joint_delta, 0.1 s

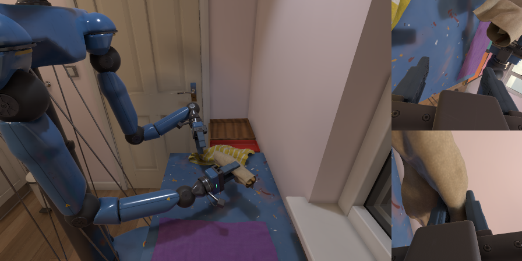R joints -19 -2 89 -52 16 -36, 589 14 984, 84 52 12, -9 -9 99, 27. L joints 27 2 107 58 -110 10, 449 204 951, 21 -79 -58, 16 -56 82, 80. Torso joints 708. Base. Camera 494 -612 1504, -7 87 -48, 100 6 -5

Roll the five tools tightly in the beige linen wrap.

R521508490467584531498 B500500500
